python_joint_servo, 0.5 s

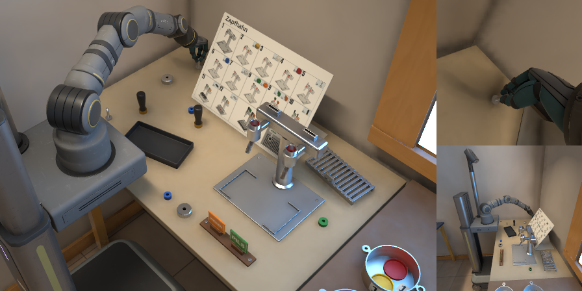R joints -30 72 -13 55 -13 21 41, 651 222 45, 0 0 -100, 100 0 0, 0, tips 13 32 104, 20 44 105, 6 44 105. Torso joints 577. Base. Camera -339 -879 1198, 48 48 -73, 72 -70 1
arm.servo_j([-0.524, 1.257, -0.232, 0.965, -0.232, 0.362, 0.710])
arm.gripper.move(0.000)
arm.move_thumb(0.013, 0.032, 0.104)
arm.move_index(0.020, 0.044, 0.105)
arm.move_middle(0.006, 0.044, 0.105)
torso.move(0.577)
base.move(0.000, 0.000, 0.000)

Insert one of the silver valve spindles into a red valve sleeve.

arm.servo_j([-0.516, 1.072, -0.204, 1.056, -0.228, 0.446, 0.649])
arm.move_thumb(0.013, 0.037, 0.103)
arm.move_index(0.019, 0.042, 0.105)
arm.move_middle(0.005, 0.042, 0.104)
